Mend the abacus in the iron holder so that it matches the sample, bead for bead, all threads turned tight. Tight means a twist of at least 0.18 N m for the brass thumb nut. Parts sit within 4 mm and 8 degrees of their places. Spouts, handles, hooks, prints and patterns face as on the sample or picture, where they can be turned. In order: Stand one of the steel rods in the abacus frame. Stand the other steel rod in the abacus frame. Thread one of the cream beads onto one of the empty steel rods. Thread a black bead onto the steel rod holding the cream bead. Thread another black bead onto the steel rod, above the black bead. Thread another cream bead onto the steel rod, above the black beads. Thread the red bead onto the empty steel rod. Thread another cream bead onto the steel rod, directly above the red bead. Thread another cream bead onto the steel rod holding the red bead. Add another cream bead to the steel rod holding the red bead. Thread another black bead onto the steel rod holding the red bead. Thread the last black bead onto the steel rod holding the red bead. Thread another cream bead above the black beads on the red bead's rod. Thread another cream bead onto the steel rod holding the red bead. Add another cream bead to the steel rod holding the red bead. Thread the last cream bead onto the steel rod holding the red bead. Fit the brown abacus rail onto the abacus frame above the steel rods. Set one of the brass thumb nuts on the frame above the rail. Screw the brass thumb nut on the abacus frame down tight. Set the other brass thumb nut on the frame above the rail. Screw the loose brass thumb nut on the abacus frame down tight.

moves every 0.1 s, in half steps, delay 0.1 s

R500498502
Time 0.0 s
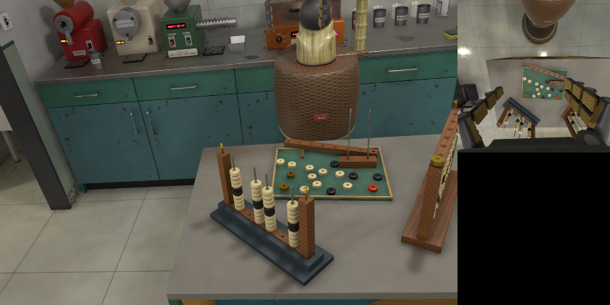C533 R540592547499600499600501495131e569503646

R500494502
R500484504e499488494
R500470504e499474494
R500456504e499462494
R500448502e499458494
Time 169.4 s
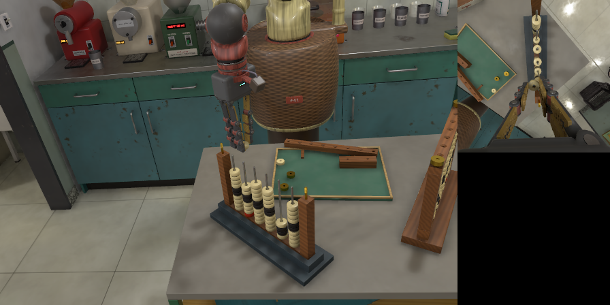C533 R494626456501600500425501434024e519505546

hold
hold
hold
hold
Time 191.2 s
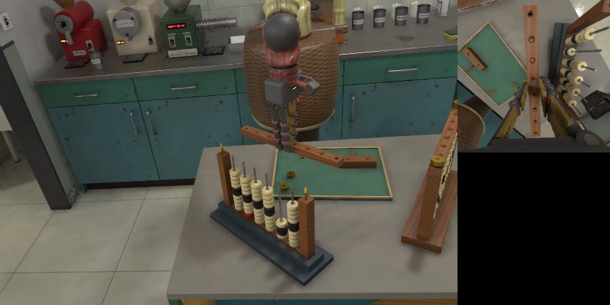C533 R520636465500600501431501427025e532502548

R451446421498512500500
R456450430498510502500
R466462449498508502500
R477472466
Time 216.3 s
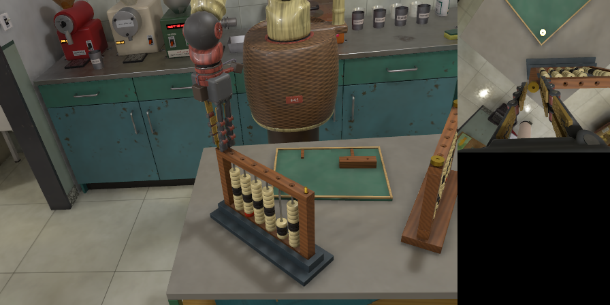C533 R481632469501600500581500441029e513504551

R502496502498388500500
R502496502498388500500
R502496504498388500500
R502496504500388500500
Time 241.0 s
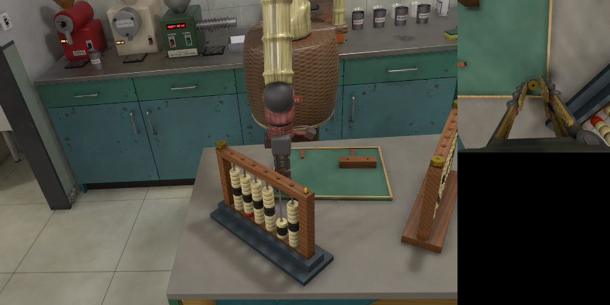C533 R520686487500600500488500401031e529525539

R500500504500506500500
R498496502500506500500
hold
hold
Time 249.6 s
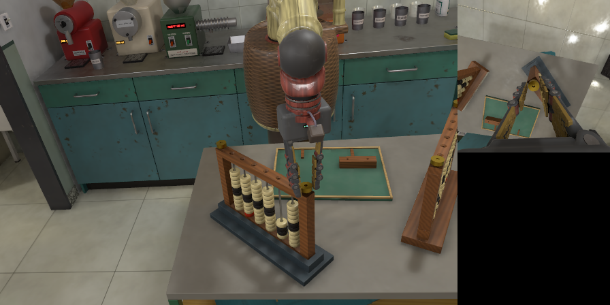C533 R527632417500600501401500484029e535543521

hold
R499496506498454500500
R499496506498410500500
R499496506498390500500
R497496506500388498500
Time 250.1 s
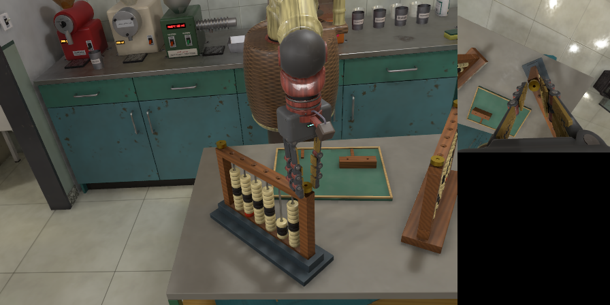C533 R527632417500600500416500446029e535541521

R497496506500388498500
R498496504500388498500
R500494504498388500500
R499496506498386500500
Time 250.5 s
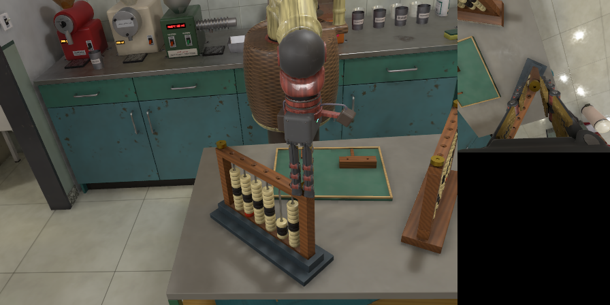C533 R526632417500600500471500404029e535542521

R499496508500386498500
R497496506500388498500
R498498504500388500500
R497496506498388500500
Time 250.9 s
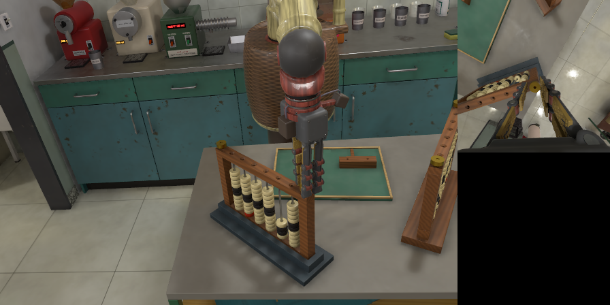C533 R527632417500600500550500413029e535542521

R499496506500388498500
R499494506500388498500
R499498506500388500500
R499498506498388500500
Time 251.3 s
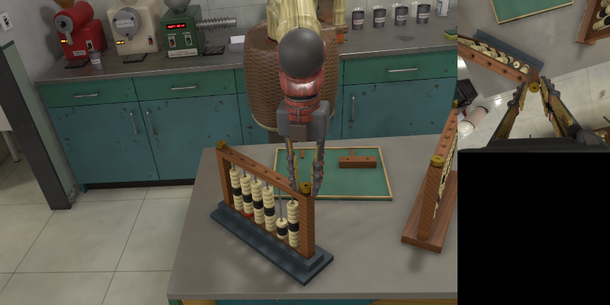C533 R527632417500600500599500486029e535542521

R499496506498388498500
R497494506500388498500
R498496504500388500500
R500498504498386500500
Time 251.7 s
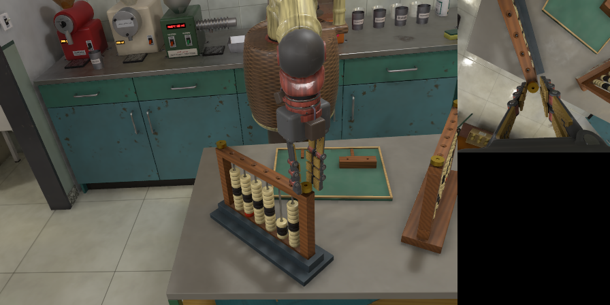C533 R527632417500600500584499554029e535542521

R499498506498386498500
R497496508500388498500
R497496506500388500500
R500496504498388500500
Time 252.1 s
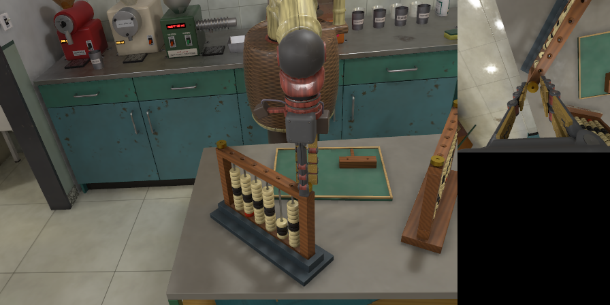C533 R526632417500600501509499600029e535542521

R501496506498388498500
R499496506500388498500
R497496506500388500500
R499496506498394500484
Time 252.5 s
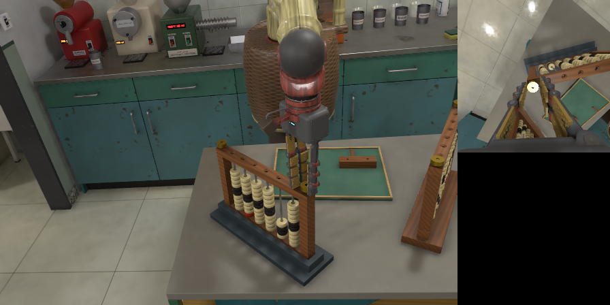C533 R526632417500600501434499575029e535542521

R499496506498428498500
R499494506500466498500
hold
R497498506
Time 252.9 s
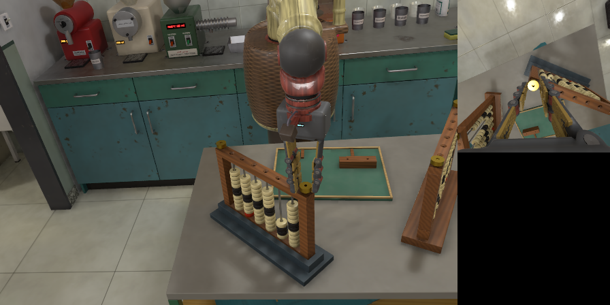C533 R527632417500600500409500541026e535542521

hold
hold
hold
hold
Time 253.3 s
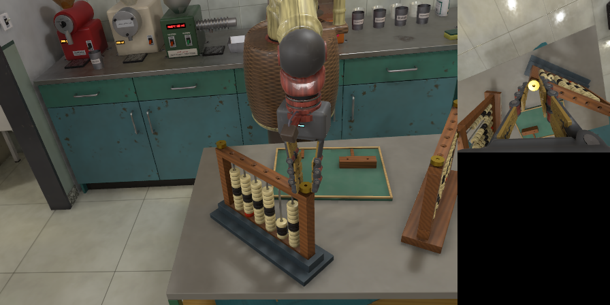C533 R527632417500600500408500540024e535542521

R497498506500546502500
R497498506500590502500
R495498506500612502500
R495498508502614502500
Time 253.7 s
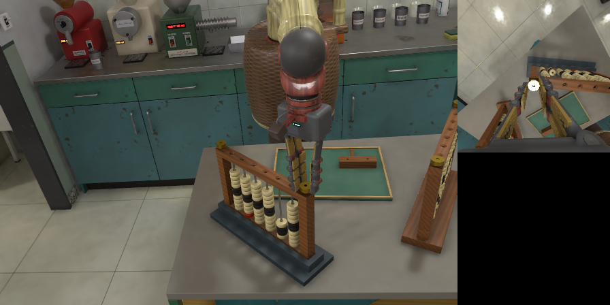C533 R527632417500600500440500580024e535542521

R495498508502614502500
R495498510502614502500
R495498510502614500500
R493498511502614500500
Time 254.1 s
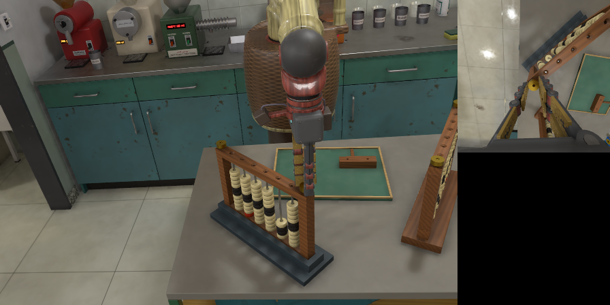C533 R527632416500600499506501600024e535541521

R493498511502614500500
R495498512504614502500
R495498512504614502500
R495500512504614500500
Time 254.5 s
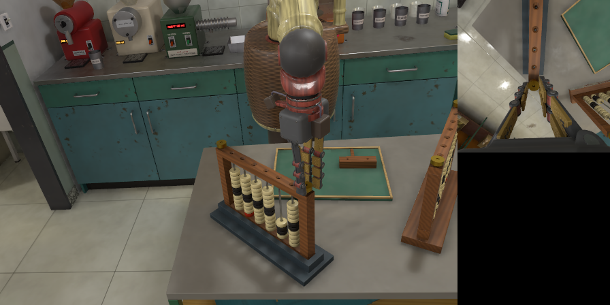C533 R527632416500600499583500556023e535541521

R495500512502614500500
R495500512502614500500
R495498512502614500500
R495498510502614500500
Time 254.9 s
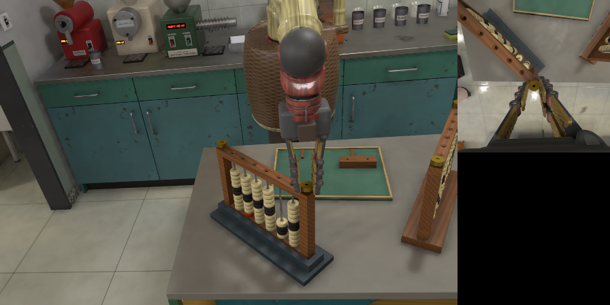C533 R527632416500600499597499478023e535541522

R497498510502614500500
R497498510502614500500
R497498510502614502500
R497498508502614502500
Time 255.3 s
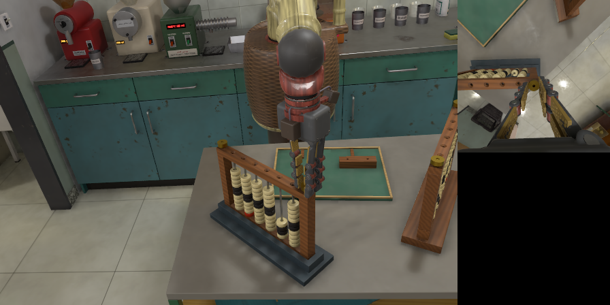C533 R527632417501600499559499419023e535540522

R497498508502614502500
R497498506502614500500
R497498506502614500500
R499498506502614500500
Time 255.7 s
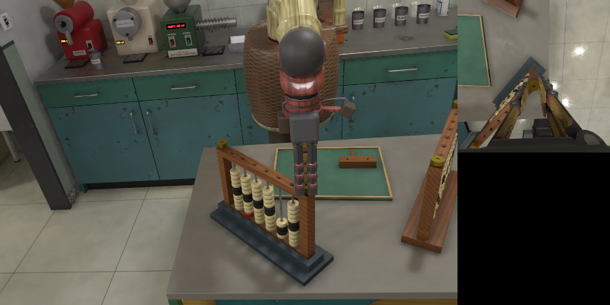C533 R526632417500600499471499404023e535541522

R499498506502614500500
R501498506502612500500
R499498506502612500500
R499498506500606500510
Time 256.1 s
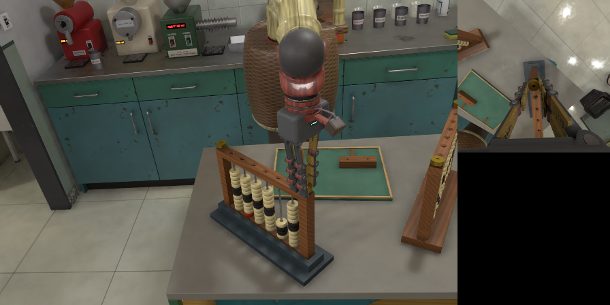C533 R526632417500600500411500455023e535542521

R499498506500568500506
R499498506500526500500
hold
R499498506500500500500
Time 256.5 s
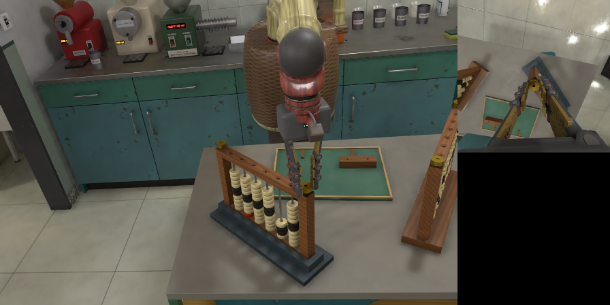C533 R527632417500600500401500484024e535542521

hold
hold
hold
hold
R497496506500456500500
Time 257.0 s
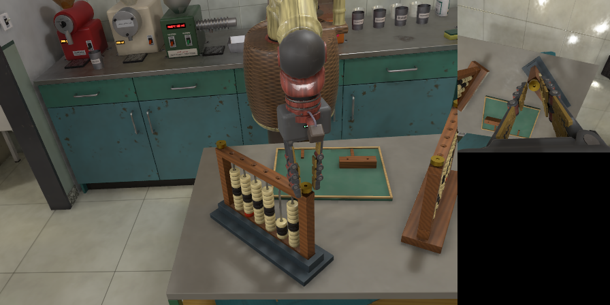C533 R527632417500600500401500484030e535542521

R497496506500410500500
R500496504500388500500
R500496504498388498500
R499496506498388498500
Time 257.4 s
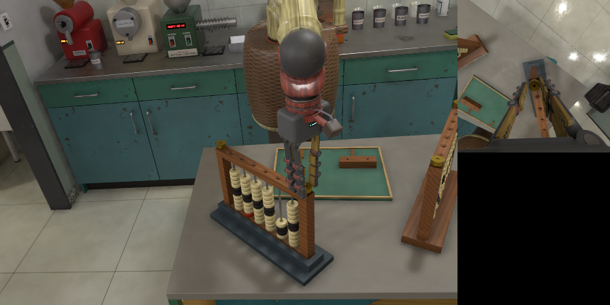C533 R527632417500600500429500430030e535542521

R497496506500388498500
R497496506500388500500
R497498506500388500500
R499496506498388498500
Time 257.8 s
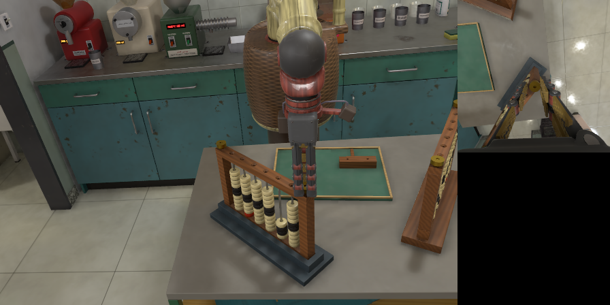C533 R526633417500600500501500400030e535542521

R499496506498386498500
R499496506500386498500
R498496504500388500500
R500496504500388500500
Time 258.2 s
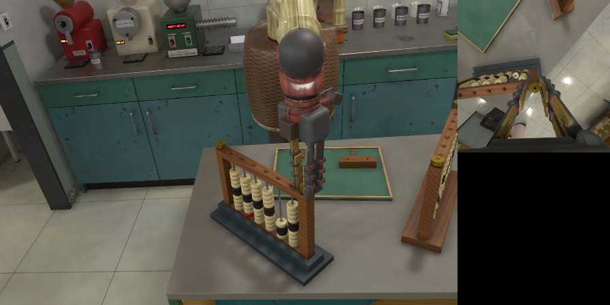C533 R527632417500600500566500425030e535542521

R499496506498388500500
R499496506498388498500
R497496506500388498500
R497496506500388500500
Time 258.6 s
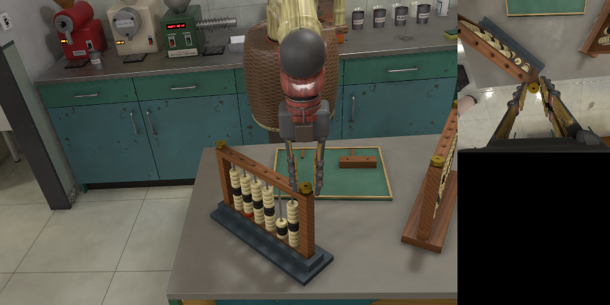C533 R527632417500600500600500506030e535542521

R497498506500388500500
R500496504498388498500
R499496506500388498500
R499496506498388500500
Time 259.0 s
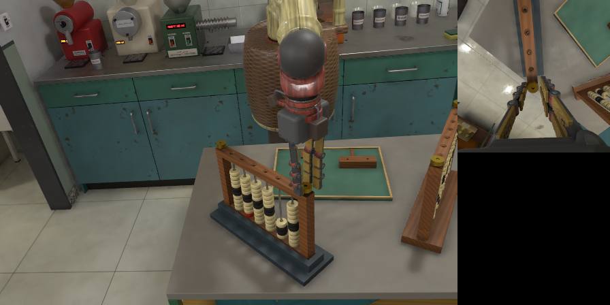C533 R527632417500600500565499576030e535542521

R499496506498386500500
R499496506500386498500
R499496506500388498500
R498498504500388498500
